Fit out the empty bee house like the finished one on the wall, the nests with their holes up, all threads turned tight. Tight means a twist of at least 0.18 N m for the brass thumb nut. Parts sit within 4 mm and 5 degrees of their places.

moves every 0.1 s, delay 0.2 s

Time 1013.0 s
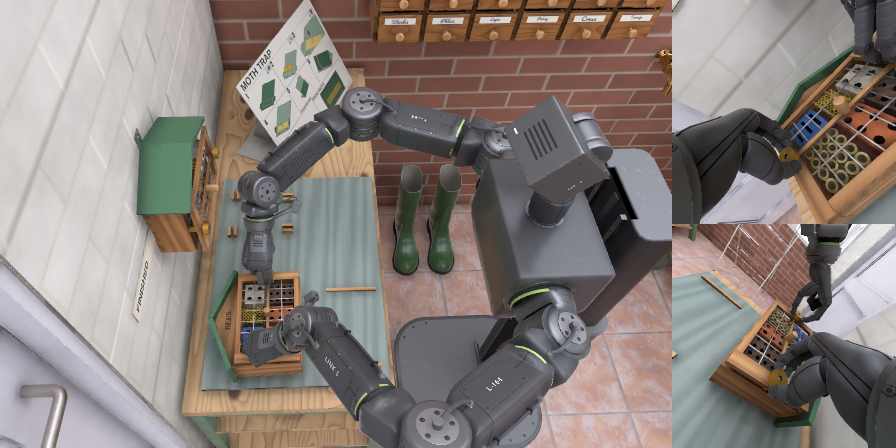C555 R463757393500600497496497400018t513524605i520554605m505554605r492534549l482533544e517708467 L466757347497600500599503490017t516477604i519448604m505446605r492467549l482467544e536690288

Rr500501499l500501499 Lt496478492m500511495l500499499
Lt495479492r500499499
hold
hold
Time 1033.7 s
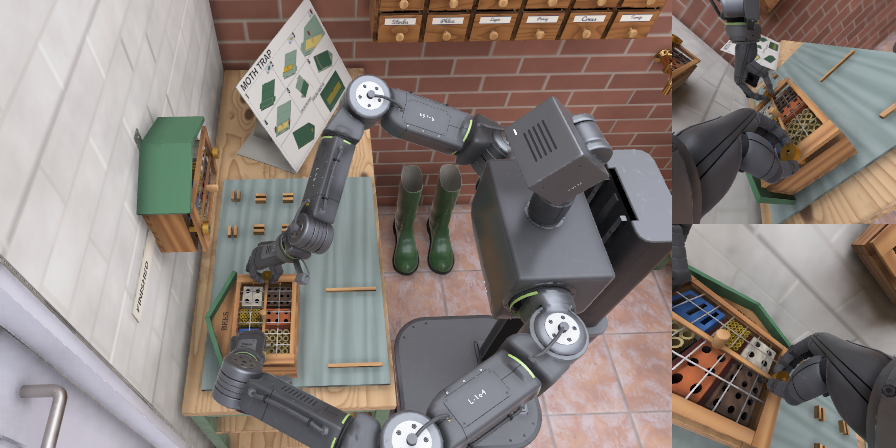C555 R463757390497600500401497510012t518529603i520550604m506557606r492536547l482535542e517687454 L463757345500600504504504400018t512475604i519444605m505446605r491464547l481464542e530709292

Rt496517493i499495498
hold
hold
R501499501500500500500t496516493i499496498m501485493
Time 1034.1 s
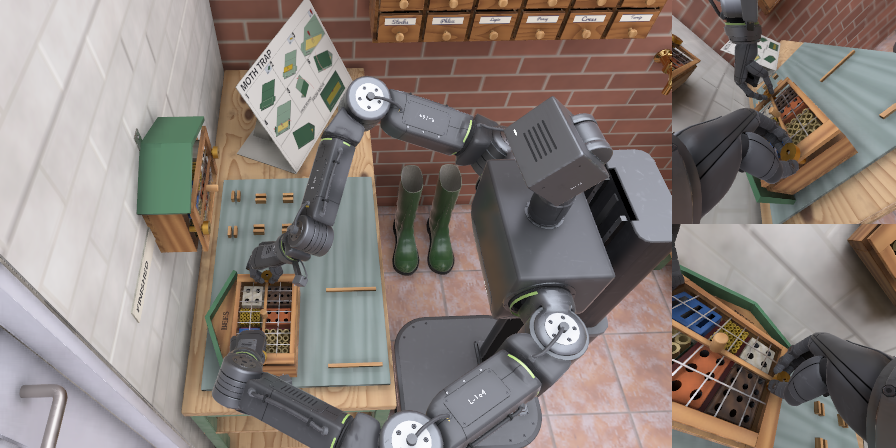C555 R463757390497600500401497515012t516528603i520549604m504557606r492536547l482535542e516687453 L463757345500600504504504400018t512475604i519443605m505446606r491464547l481464542e530709292

hold
hold
R502499502
R501499501t496517494m498486494
hold
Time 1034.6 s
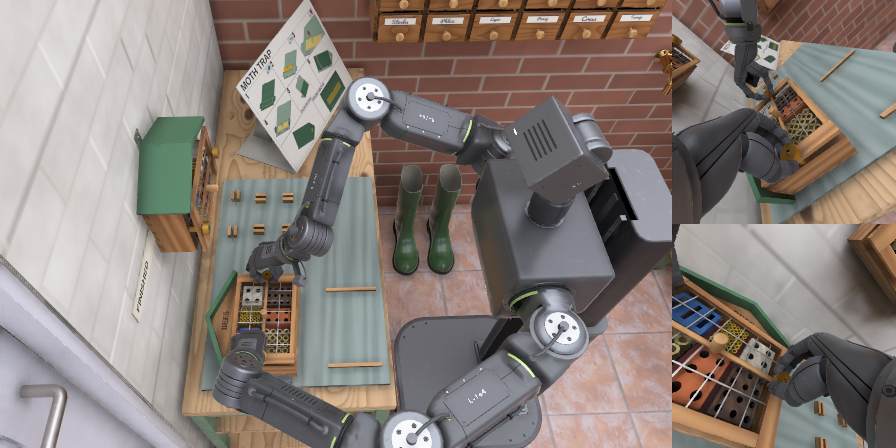C555 R463757390497600500401497515012t515528603i520549604m506557605r492536547l482535542e516687453 L463757345500600504504504400018t512475604i519443605m505446606r491464547l481464542e530709292

Rt495517494i499497500
hold
Ri499498500
Rt498508497i500499499m500493497
Rt501500500i500500499m501500500
Rt500499500i500501500m500501500 Lt502481493m500511495
Rt500499500i500502500m500501500
Rt499498500i500502500m499502500
Rt499497500i500503500m500503500
Rt498493500i500508501m500504500r500500501l500499501
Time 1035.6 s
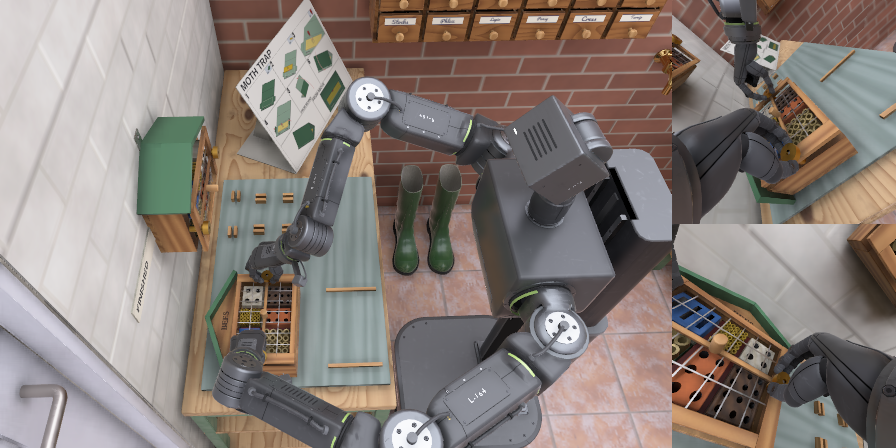C555 R463757390497600500401497515017t515525604i520551604m505559606r492536547l482535542e516687453 L463757345500600504504504400018t512475604i519444605m505446605r491464547l481464542e530709292

Rt498493500i500510501m500502499r500498505l500498504
Rr500499504
Rt499498501i500503501m500499500l501499505
R502499501500497500500r500498503
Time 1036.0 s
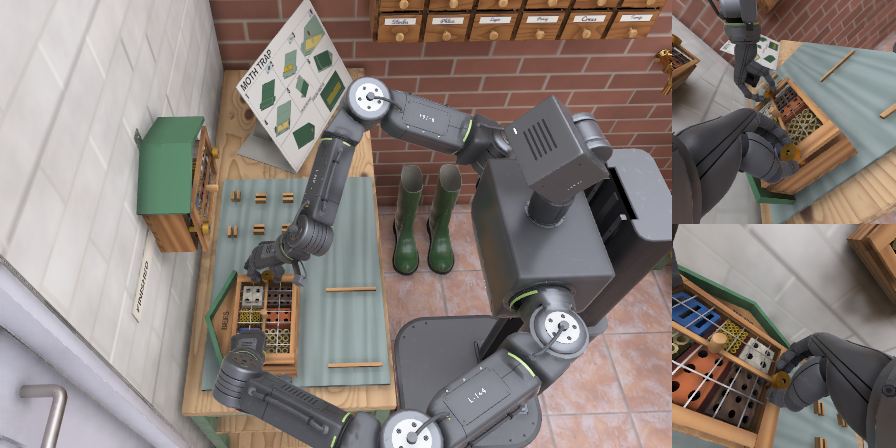C555 R463757390497600500401497515030t514518604i520560605m505562605r492535550l482533545e516687453 L463757345500600504504504400018t512475604i519444605m505446605r491464547l481464542e530709292

R502500503500493500500r500498503l500500503
R501500504500487501500
R501500504500483501500t500501500i500499500m500499500r500500501l500500501
R501499503500480501500r500501501
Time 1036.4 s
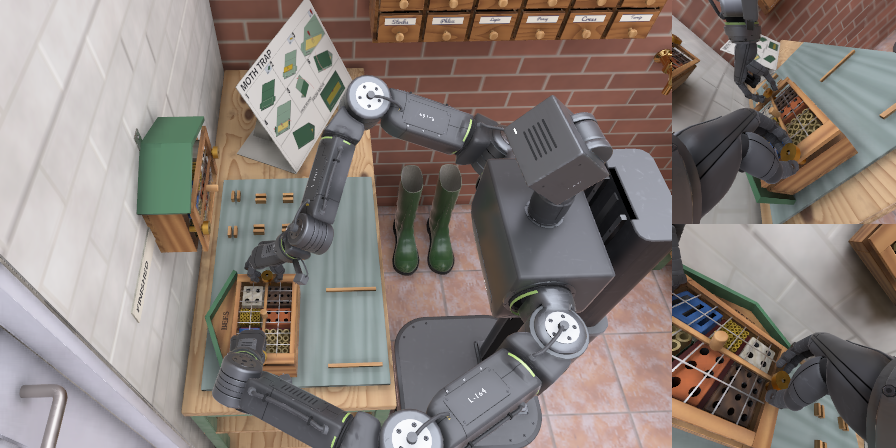C555 R463757391497600500400497508031t513517605i520561606m505561605r492533554l482533549e517687455 L463757345500600504504504400018t512475604i519444605m505446605r491464547l481464542e530709292

R501499501500479500500
R501499500500480500500r500501501
R501499500500481500500e503501512
R501499500500485500500
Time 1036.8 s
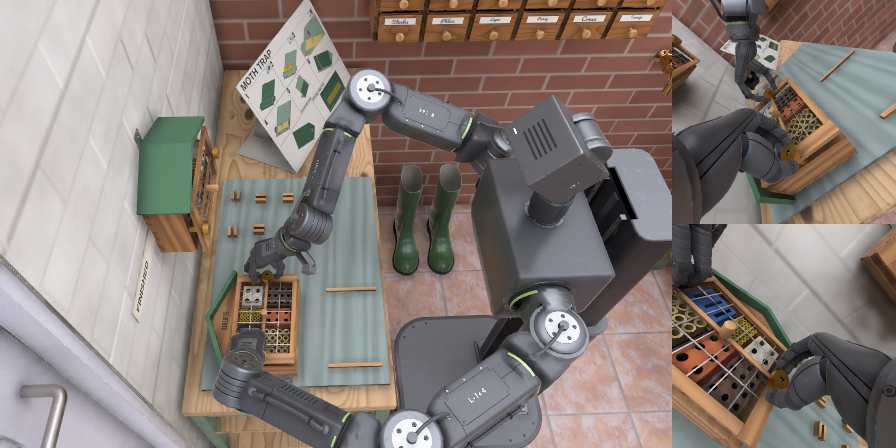C555 R463757392497600500401497486030t513518605i520560606m505560605r492534555l482533550e518688461 L463757345500600504504504400018t512475604i519444605m505446605r491464547l481464542e530709292

hold
hold
hold
hold
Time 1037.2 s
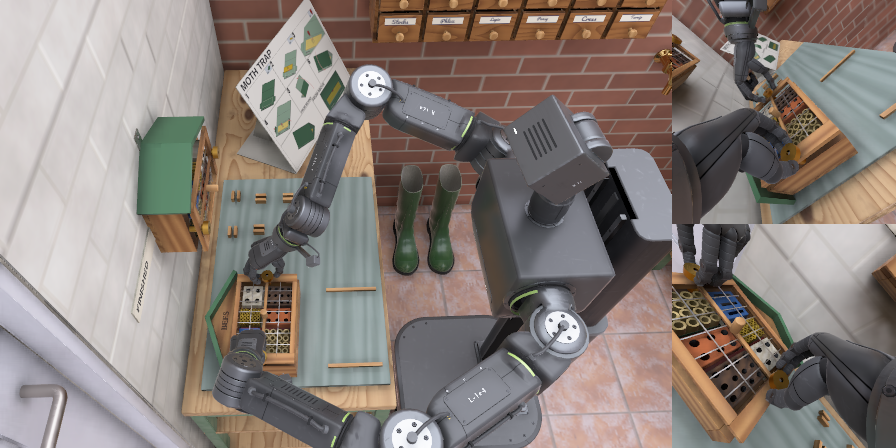C555 R463757391497600499404497473030t513518605i520560606m505560605r492534555l482533550e518688463 L463757345500600503504504400018t512475604i519444605m505446605r491464547l481464542e530709292

hold
R501499501
Rt499504500i500495500m500497500
Rt499507500i500493500m500495500
R502499501i500493500m500495500
Rt500501500i500494500m500495500
Rt500500499i500498499m500495500
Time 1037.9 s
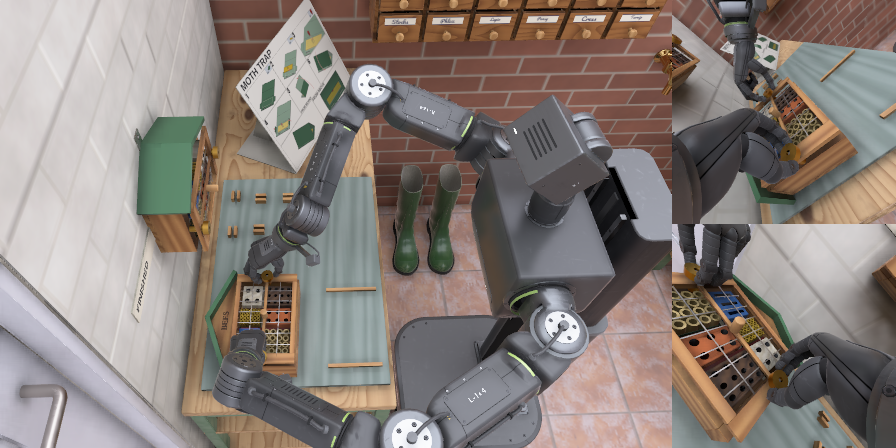C555 R463757392497600499404497473022t512521605i520555606m505557605r492534555l482533550e519688463 L463757345500600503504503400018t512475604i519444605m505446605r491464547l481464542e530709292

R501500500t501510498i499494498m500497499
Rt502521494i498490497m500493497r500500498l500500498
Rt503529489i498485495m499489494l501500498
R501499500500501500500t503530488i498485494m499488494r500500497
R501499501500506500500i497484494m500487494l501500498
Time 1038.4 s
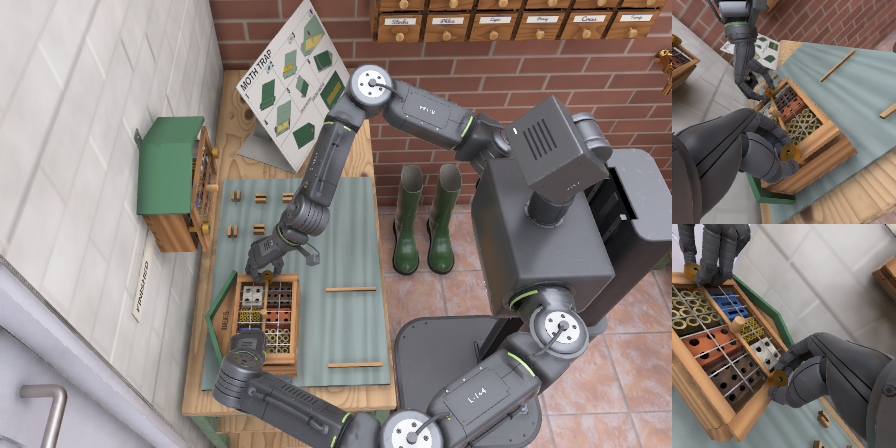C555 R463757392497600499404497473019t512522605i520554606m505554606r492534555l482533549e519688463 L463757345500600504504504400018t512475604i519444605m505446605r491464547l481464542e530709292

R501499501500512500500t503526490i497487495m500489495r500500498
R501499501500517500500t503521493i498489497m500491497r500500498l500500498
R501499501500519500500t504523492i498488496m499491496r499500498l500500498
R501499501500520501500t506525490i497487495m500489495r499500498
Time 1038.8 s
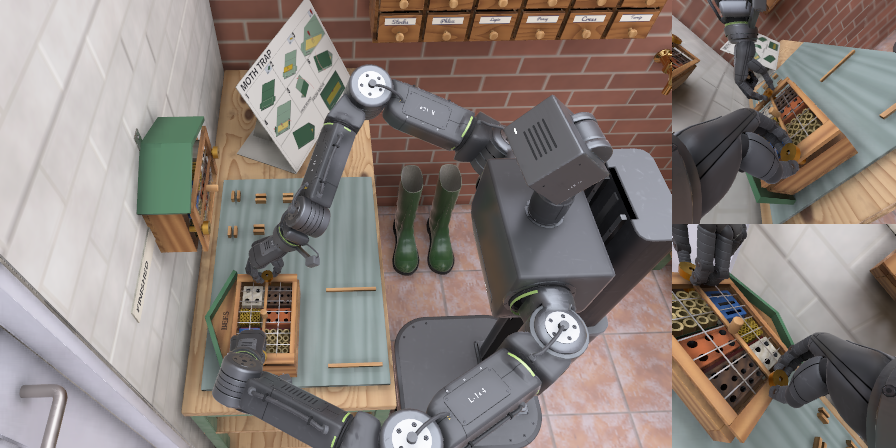C555 R463757392497600499402497480018t511523605i520553606m505554605r492534552l483533547e518688462 L463757345500600504504504400018t512475604i519444605m505446605r491464547l481464542e530709292

R501499501500520501500t507528489i497485494m500487494r500500498l500501498
R501499501500520500500m499486493r500501498e497497482
R501499502500520500500t509529488
R501499502501516500500m499485493r500501499l500501499
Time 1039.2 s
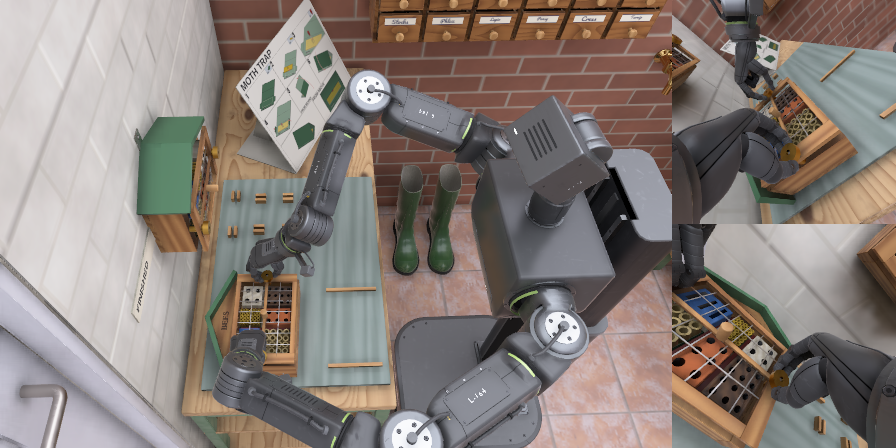C555 R463757392497600500400497502018t509524604i521552605m506555605r492534549l482533544e517688457 L463757345500600504504504400018t512475604i519444605m505446605r491464547l481464542e530709292

R501499502501512500500
R501499502500509500500
R501499502500508500500
R501499502500507500500t509529488r500501499e499498490
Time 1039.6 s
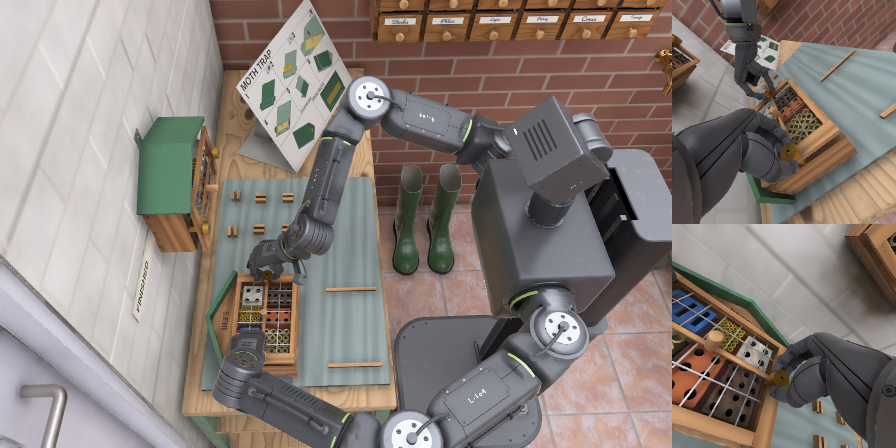C555 R463757392497600501402497519017t510524604i522552605m506555605r492535548l482534543e516687453 L463757345500600504504504400018t512475604i519444605m505446605r491464547l481464542e530709292

R501499502500508500500
R501499502500511500500e501492485
R501499502500515500500
hold
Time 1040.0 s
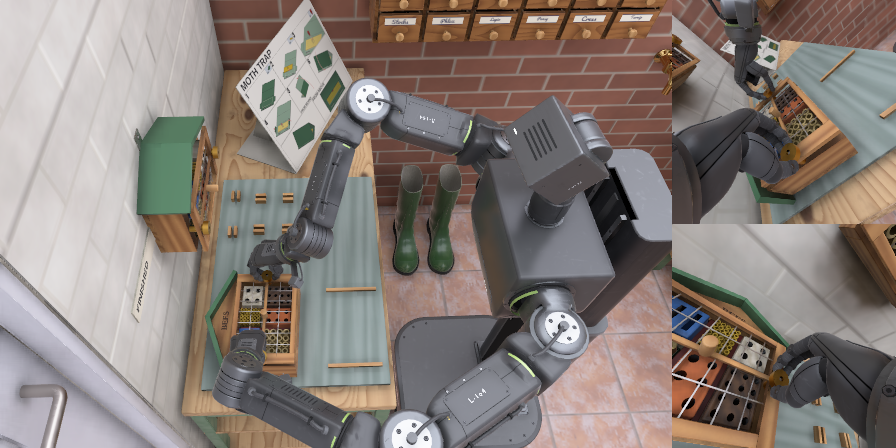C555 R463757392497600501404497527017t510524604i522552605m506555605r492536547l482535543e516686450 L463757345500600504504504400018t512475604i519444605m505446605r491464547l481464542e530709292

R501499501501508501500t511528488l500501500
hold
R501499502t513528489i495486495
R501499502500501500500
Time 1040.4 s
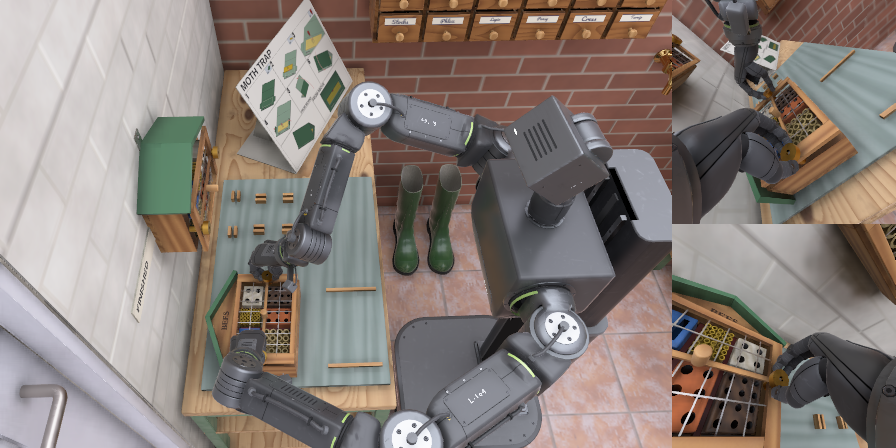C555 R463757392497600501408497538017t509524604i522551605m506555605r492536547l482535543e516685446 L463757345500600504504504400018t512475604i519444605m505446605r491464547l481464542e530709292

hold
R501499502500502500500t514528488m498486494
R501499502500506500500
R501499502500510500500t514528489m499488495
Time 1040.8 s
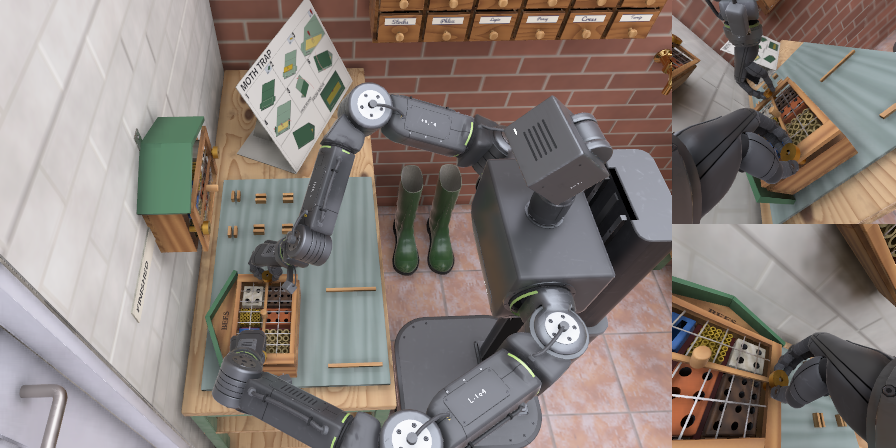C555 R463757392497600501408496539018t509524605i520553606m506555605r492536547l482535543e516685446 L463757345500600504504504400018t512475604i519444605m505446605r491464547l481464542e530709292

R501500502500512500500e500499486
R501500502500511500500
Rt504526490i498486495
Rt491513495i500491497
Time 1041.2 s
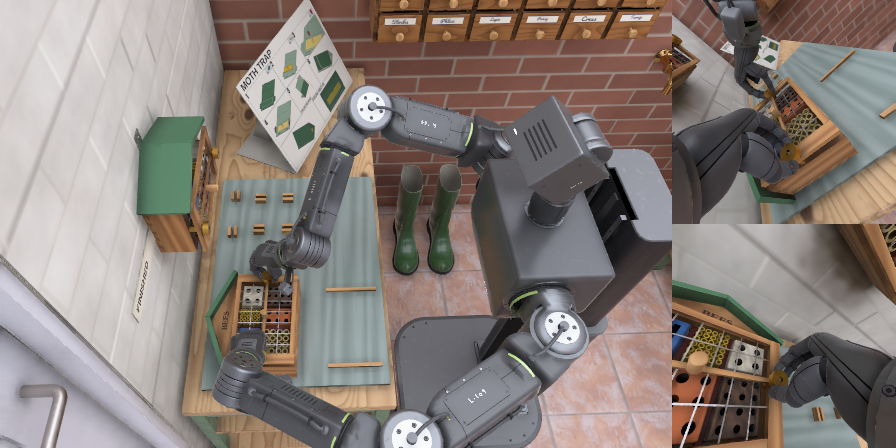C555 R463757391497600501412497547012t522528604i519551605m505553605r492536547l482535543e516685443 L463757345500600504504504400018t512475604i519443605m505446605r491464547l481464542e530709292

R502498501t491504499m500496499
Rt491502499i500494498
Rt490499501i500495499m500498500
Rt490495503i500497500m500500501 Lt502485496i499511497m500508497
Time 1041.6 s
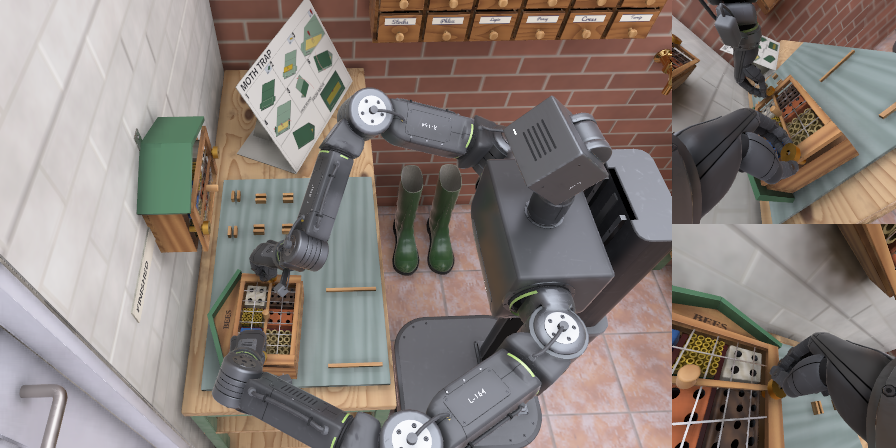C555 R463757392497600502414496552000t524542599i519546605m505547603r492536547l482535543e516684442 L463757345500600504504504400018t512475604i519444605m505446605r491464547l481464542e530709292

R502498500t490493503i500498500m500501501 Lt501495499i500504499m500503499
R501497501t490493503r500500501l500499501 Lt500501500i500499500m500499500
R500494501t490492503i500501499r500499502l501499502 L501498500t500501500m500499500
R500490501t492487505i501503500m500503502r500498508l501498506 Lt500501500i499498500m500499500
R501485501t490485504m500503501e504489497 L502496500t500502500i499498500m500498500
R502487501t489486503e504489496 Lt500506500i499495500m500494500r500501501l500501501
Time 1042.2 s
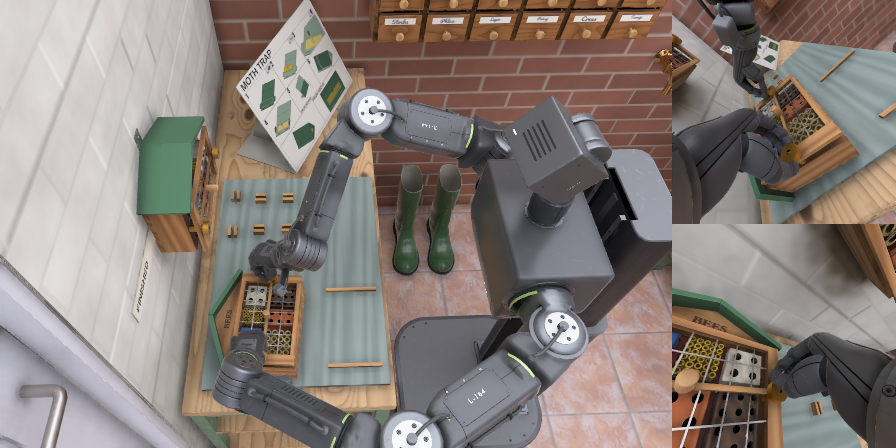C555 R462756392497600502414497552000t521538601i519548605m505547604r492535549l482534544e517684442 L462757345500600504504504400022t512477604i520441605m505444606r491464547l481464542e530709292

Rt490488502i500501500 L502497501t500506500i500495500l501503502
Rt498499500l500500501 Li501497500r500502505l501502505
Rt503504499 Li501501500r500501503l500501503
Rt504504499i500501500m500501500 L501499501r500501506l500500502
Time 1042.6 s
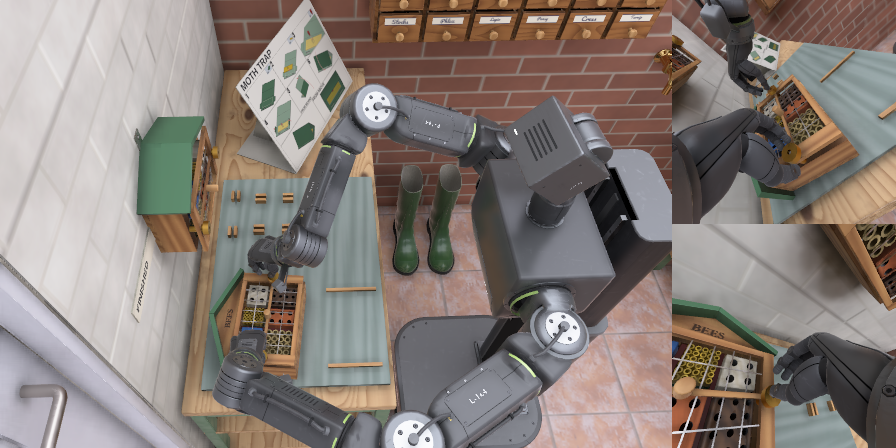C555 R462753392497600502414496551013t510524605i520550605m505550605r492534555l482533549e518681442 L463756345499600504504504400031t512481604i519437605m505439606r491465548l482466543e530709292

R501490501t502498499i500506500m500505500 L501490501t501501500l500500501
R502477501t501500500i500502500m500502500e505488501 L502477500m500499500
R509468506t500494500i500506500m500506500e511477505 L507467496500498500500t500503500i500498500m500498500l500500501
R520466512t500498500i500501500m500502500e517467509 L515462490500495500500t500501500i500499500m500499500r500500501l500500501
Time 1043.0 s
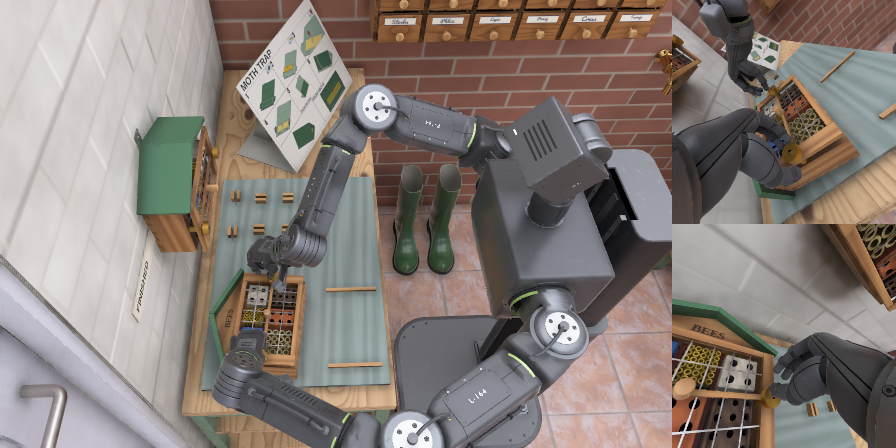C555 R462751392497600502414497551015t512526604i520553605m505553605r492534555l482533550e518679442 L463755345500600504504504400034t512483604i520437605m505438606r492466554l482467547e530708292

R534471521t500493500i500507500m500507500e522463518 L526464480500490500500t500505500i500495500m500495500l500500501
R546476527t500498500i500503500m500503500e526462525 L537469470500485500500t500501500i500499500m500499500l501500501
R553481532t500494500i500506500m500506500e533458525 L543474464500482500500t500506500i500495500m500495500l501500501
R557483534t500498500i500502500m500503500e537460525 L546477462500481499500t500501500i500499500m500500499l500500501
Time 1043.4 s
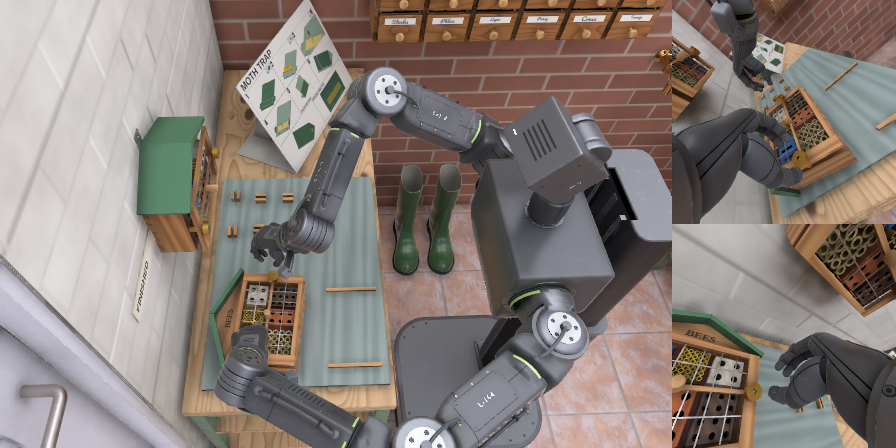C555 R469741396497600502414496551025t512521604i520558605m505558605r492534555l482533550e525667447 L467743340499600503511503401040t513487604i520434605m505434606r492466555l482467548e538702283

R552485532t500494500i500505500m500505500e534468525 L542481466500483499500t500506500i500494500m500495500l500500501
R543488527t500490500i500510500m500509500e526479523 L535485473500486499500t500505500i500495500m500495500l500500501
R528492519i500509500 L523490483500491499500t500505500m500495500
R515496511 L512495492500495499500
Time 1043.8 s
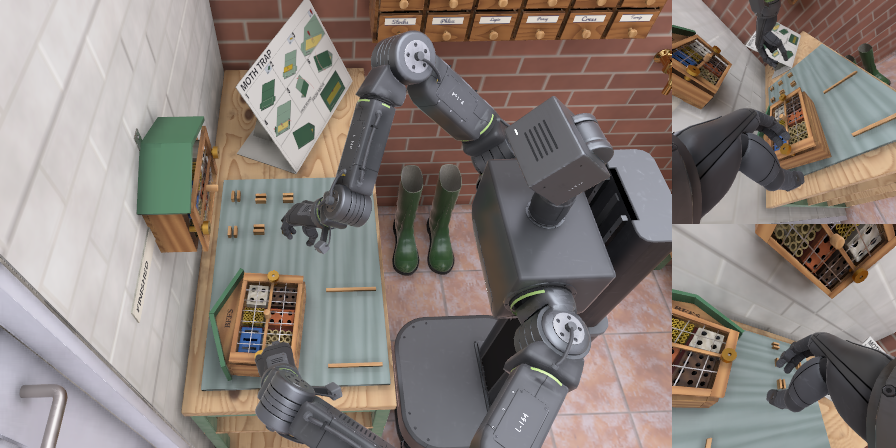C555 R486736406496600501414496551035t512516604i520563605m505564605r492534555l482533550e537656456 L481736328498600503531504405048t512491604i520430606m506431605r492466556l482467549e554700270

hold
hold
hold
hold
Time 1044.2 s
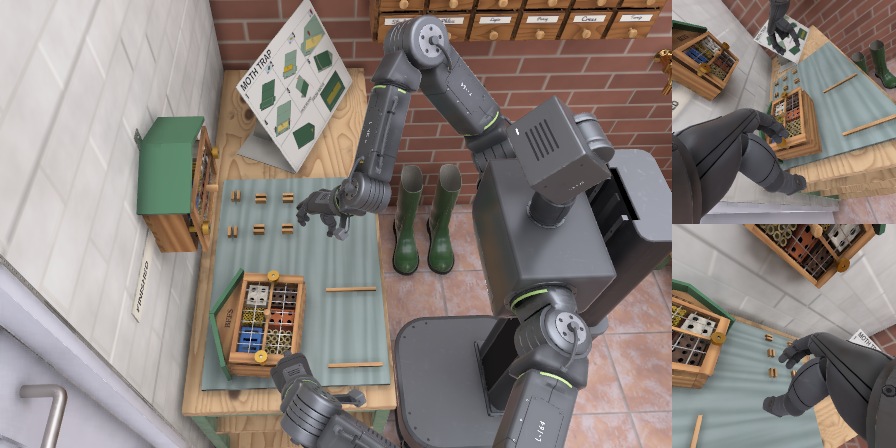C555 R491734409497600502414496551050t512508604i520571605m505570605r492534555l482533550e539654458 L485734325499600503537503407055t512494604i520427605m506427605r492466556l482467550e558700268

hold
R501500501 L501499501
hold
hold
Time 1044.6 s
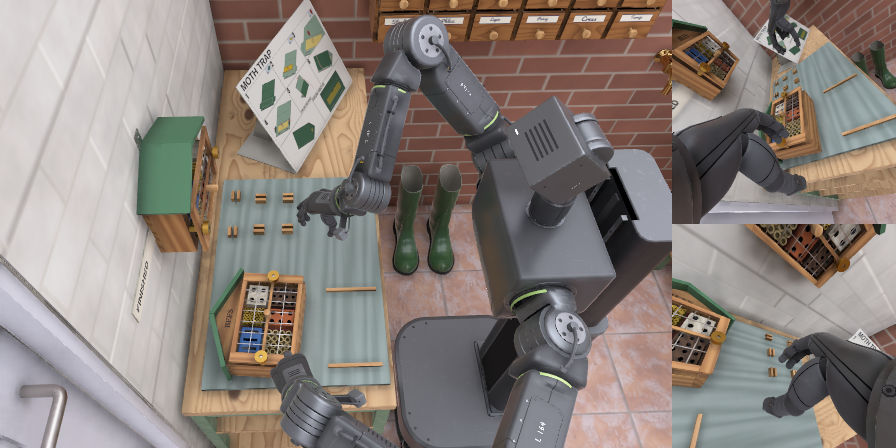C555 R491734409497600502414497551050t512508604i520571605m505571605r492534555l482533550e539654458 L486734325499600503537503407055t512494604i520427605m506427605r492466556l482467550e558700268

hold
hold
hold
hold
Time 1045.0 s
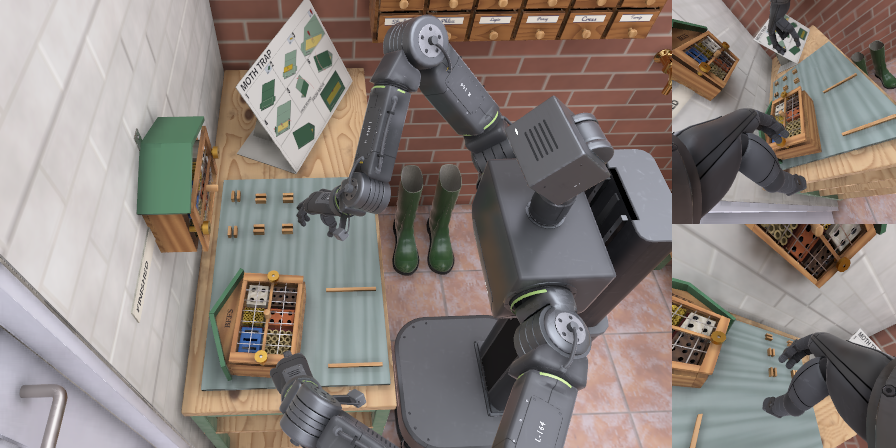C555 R491734409497600502414497551050t512508604i520571605m505571605r492534555l482533550e539654458 L486734325499600503537503407055t512494604i520427605m506427605r492466556l482467550e558700268

done
